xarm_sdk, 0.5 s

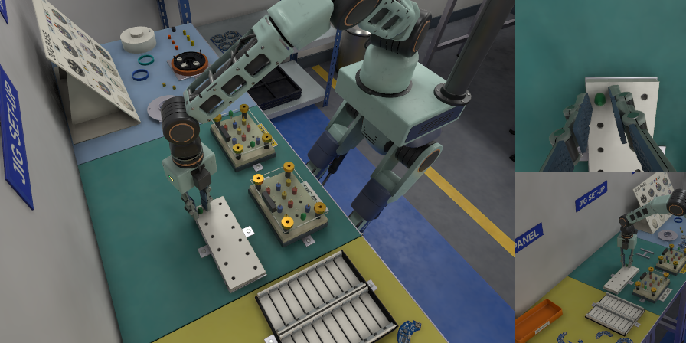R 605 36 40, 0 0 -100, -98 -22 0, 25. Base. Camera 724 527 756, -32 -56 -77, -87 49 0
arm.set_servo_cartesian([605.0, 36.1, 39.6, 179.9, 0.1, -77.4])
arm.set_gripper_position(152)
base.move(0.0, 0.0, 0.0)

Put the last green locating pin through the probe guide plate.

arm.set_servo_cartesian([605.0, 36.1, 40.6, 180.0, 0.1, -77.4])
arm.set_gripper_position(0)
base.move(-0.1, -0.1, 0.0)
